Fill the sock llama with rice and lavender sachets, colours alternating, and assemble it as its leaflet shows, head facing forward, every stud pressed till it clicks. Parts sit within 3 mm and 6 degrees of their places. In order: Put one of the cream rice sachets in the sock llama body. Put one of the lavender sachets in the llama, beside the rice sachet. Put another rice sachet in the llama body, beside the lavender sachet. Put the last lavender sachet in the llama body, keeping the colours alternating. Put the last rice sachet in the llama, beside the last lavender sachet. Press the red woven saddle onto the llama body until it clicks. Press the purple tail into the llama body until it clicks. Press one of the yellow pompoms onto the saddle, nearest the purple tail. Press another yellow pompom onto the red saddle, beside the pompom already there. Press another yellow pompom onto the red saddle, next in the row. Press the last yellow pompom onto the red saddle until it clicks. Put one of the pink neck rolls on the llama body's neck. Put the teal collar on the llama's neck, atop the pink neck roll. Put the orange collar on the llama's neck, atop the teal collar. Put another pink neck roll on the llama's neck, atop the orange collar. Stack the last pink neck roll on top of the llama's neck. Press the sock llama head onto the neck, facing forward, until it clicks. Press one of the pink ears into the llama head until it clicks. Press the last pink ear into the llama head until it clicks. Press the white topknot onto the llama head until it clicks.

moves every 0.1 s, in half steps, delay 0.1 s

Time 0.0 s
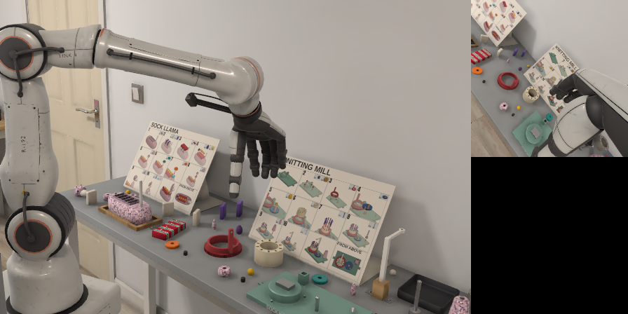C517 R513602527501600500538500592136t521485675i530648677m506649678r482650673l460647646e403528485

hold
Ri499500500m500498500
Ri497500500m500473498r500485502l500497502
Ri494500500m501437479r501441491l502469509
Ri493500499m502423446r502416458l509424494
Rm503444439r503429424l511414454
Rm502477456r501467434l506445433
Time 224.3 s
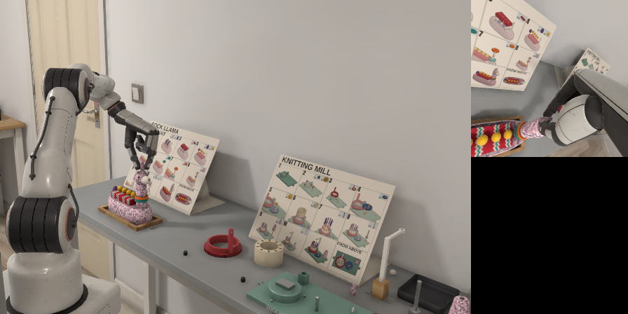C517 R427633651503598483599500516001t521550677i523580679m509564589r485561580l469559573e400556549

hold
hold
R503500498t501512496i502488496
R503502498t500500499i500499500
R502502496t500499500i500501500
R500500497t500499500i500502500
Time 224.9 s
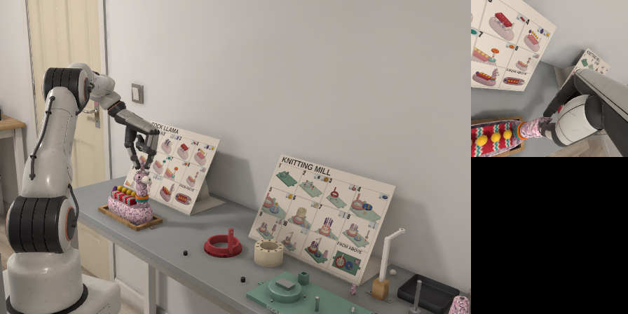C517 R427634651503598483599499516003t520548677i522581679m509564589r485561580l469559573e400555549

Rt500499500i500502499
Rt500498500i499502500
Rt501493500i499510499m500499506r500499502l500499502
Rt501488500i499514499r500497509l501497508
Rt501491500m500498511r500499507l501499506
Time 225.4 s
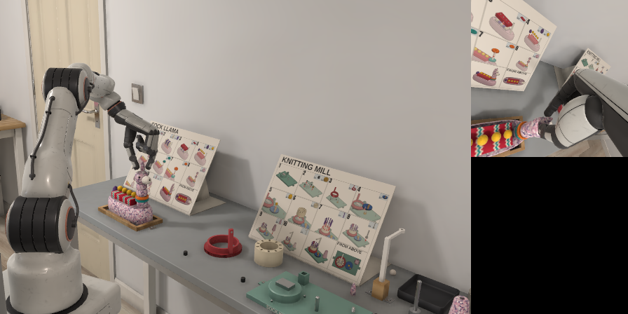C517 R427634651503598483599499516014t521541677i522590678m509563593r485559583l469557575e400556549

Rt500496500i499506500m500500506r500499504l501499503
R500494497500498500500m500501506r500500503l501500502
R500468497498490501500t500499500m500500503l500500502
R503442495496482501500t500499500m500500503r500500503l500500504
R524428479496476501500m500500503r500500503
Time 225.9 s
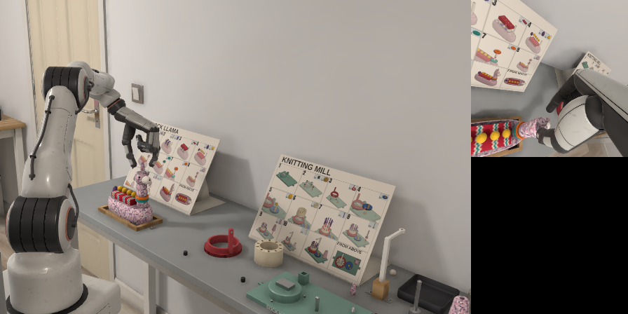C517 R427628651504598482597500523022t521536677i521597678m509562602r485558590l469557581e400553547

R545436460497474502500m499500503r500500503
R567454440500476503500l501499501
R578476428502482503500m500500502r500499502l501499501
R585486423502484503500l501499501
R581486426501484502500
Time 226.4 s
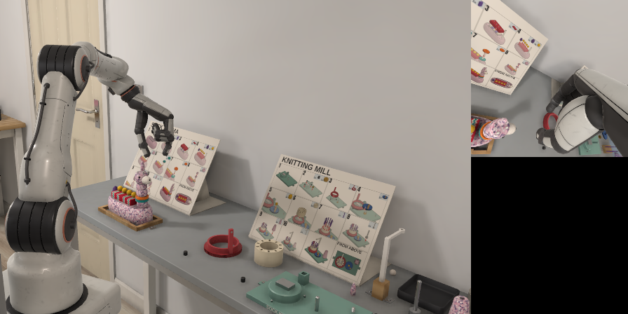C517 R445618635506598482590502543022t521536677i521597678m509562605r486557593l469555584e407538526

R580484424503486500500
R583484422503486500500
R585486423501486502500
R585486423501484502500
R581486426501484502500
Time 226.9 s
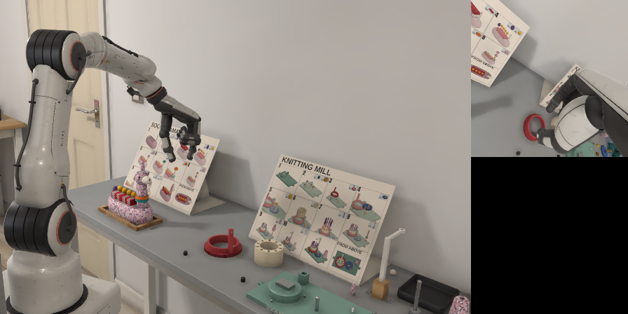C517 R468615615507599484583503556022t521536677i521597678m509562605r486557594l470555584e410530505

R586484425503486500500
R585486428503486500500
R587488426501486502500
R584488429501486502500
R585488430502488499500
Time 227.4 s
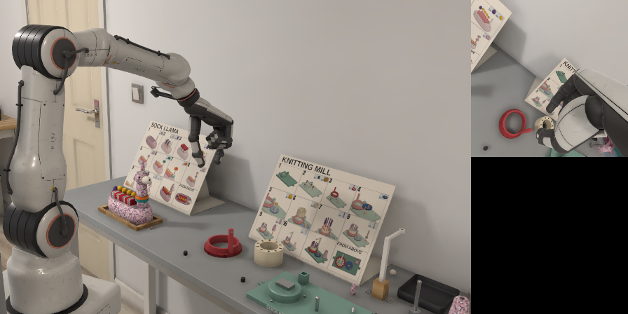C517 R491612596507599487573504568022t521536677i521597678m509562605r486557594l470555584e410528493

R588488431502490499500
R588490431499492498500
R588490433498496497500
R589490432496498495500
R589490435496500495500
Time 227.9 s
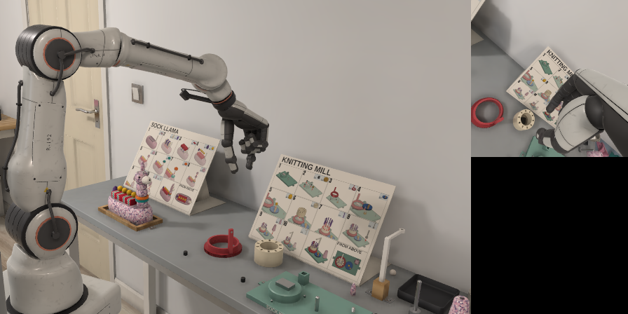C517 R515609577509599487569504573022t521536677i521597678m509562605r486557594l470555584e413528492

R589492435496502495500
R590492437496500495500
R589492438495500497500
R590492439496502495500
R590494439496502495500
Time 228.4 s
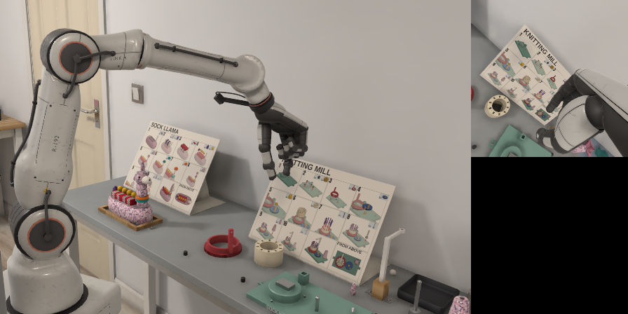C517 R541607560511598483569504572022t521536677i521597678m509562605r486557594l470555584e424530495

R590492439495500494500
R591492438
R590492439496500495500
R590494439496500495500
R590492439496500495500
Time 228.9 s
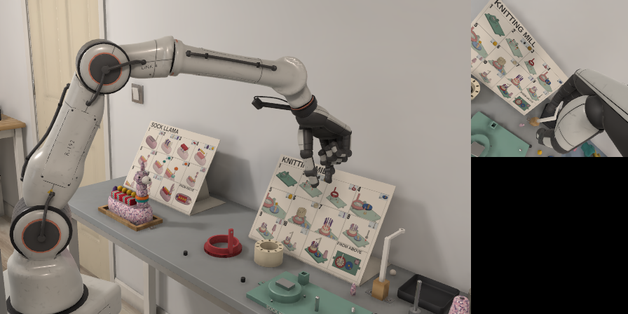C517 R566605543514597480569505572022t521536677i521597678m509562605r486557594l470555584e441536497

R588492441495500494500
R590492439
R590492439496502495500
R590492439496502495500
R583494444498500494500
